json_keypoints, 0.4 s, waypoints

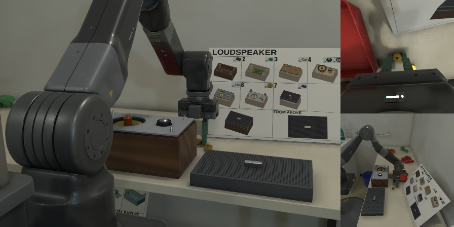R 638 -56 14, 0 0 -100, -1 -100 0, 27. Base. Camera -392 -328 381, 91 32 -26, 32 -95 -1
{"arm": {"points": [637.3, -56.1, 133.9, 637.7, -32.6, 13.9, 637.4, -79.5, 13.9]}, "base": [0.0, 0.0, 0.000]}

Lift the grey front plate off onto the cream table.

{"arm": {"points": [636.8, -55.5, 151.1, 637.2, -16.7, 31.1, 636.8, -94.2, 31.1]}, "base": [0.1, 0.1, 0.000]}
